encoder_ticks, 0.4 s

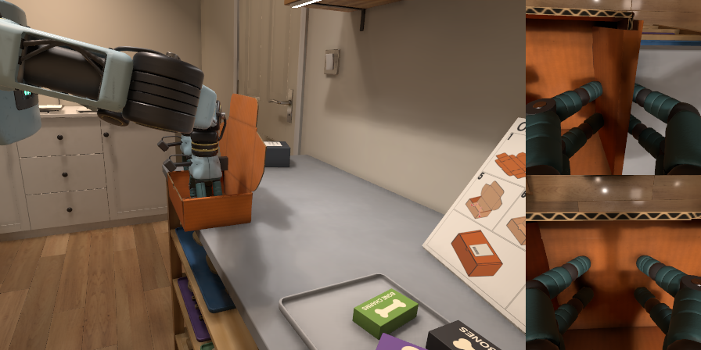R joints 78 23 -96 93 78 -77 -18, 448 -36 19, 0 4 -100, 0 100 4, 43, tips 19 -29 131, 19 30 131, -19 30 131, -19 -30 131. L joints 52 30 -63 102 53 -101 -29, 462 108 41, 9 5 -99, -2 100 5, 16, tips 18 15 129, 19 -17 129, -19 -16 129, -19 15 129. Torso joints 691. Base. Camera 262 -812 335, 38 88 -28, 92 -38 3
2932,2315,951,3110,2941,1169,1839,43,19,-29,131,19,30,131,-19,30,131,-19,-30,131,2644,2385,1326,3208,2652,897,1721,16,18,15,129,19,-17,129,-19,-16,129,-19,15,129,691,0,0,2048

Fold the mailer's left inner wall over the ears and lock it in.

2923,2321,948,3108,2938,1184,1832,49,19,-35,132,19,30,131,-19,30,131,-19,-32,132,2644,2388,1328,3206,2655,897,1719,0,18,4,125,19,4,120,-19,8,117,-19,-2,122,691,0,0,2048
